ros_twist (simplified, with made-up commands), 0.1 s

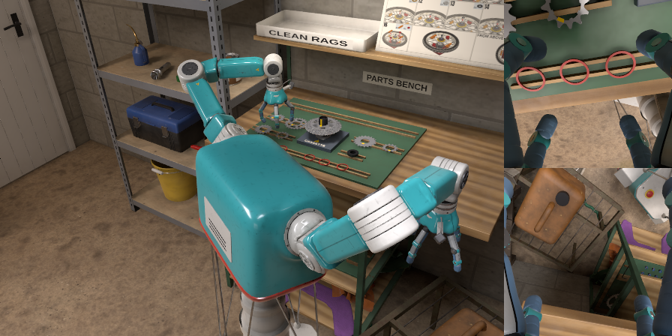R 294 -384 1002, 0 0 -100, 0 100 0, 126, tips 0 -73 123, 72 0 123, 0 72 123, -72 0 123. L 315 450 980, 2 0 -100, 89 -46 2, 88, tips 0 53 124, 48 0 123, 0 -48 123, -50 0 123. Base. Camera -418 -983 1824, 33 77 -55, 90 -44 -7

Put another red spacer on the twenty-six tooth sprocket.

right_twist: {linear: {x: 0.003, y: 0.000, z: -0.001}, angular: {x: 0.00, y: 0.00, z: 0.00}}
right_gripper: {position: 0.126}
right_thumb: {thumb_x: 0.000, thumb_y: 0.000, thumb_z: 0.000}
right_index: {index_x: 0.000, index_y: 0.000, index_z: 0.000}
right_middle: {middle_x: 0.000, middle_y: 0.000, middle_z: 0.000}
right_ring: {ring_x: 0.000, ring_y: 0.000, ring_z: 0.000}
left_twist: {linear: {x: 0.084, y: -0.214, z: -0.022}, angular: {x: 0.01, y: -0.01, z: 0.15}}
left_gripper: {position: 0.072}
left_thumb: {thumb_x: 0.000, thumb_y: -0.031, thumb_z: 0.000}
left_index: {index_x: -0.035, index_y: 0.000, index_z: 0.000}
left_middle: {middle_x: 0.000, middle_y: 0.037, middle_z: 0.000}
left_ring: {ring_x: 0.034, ring_y: 0.000, ring_z: 0.000}
cmd_vel: {linear: {x: -0.006, y: 0.000}, angular: {z: 0.00}}
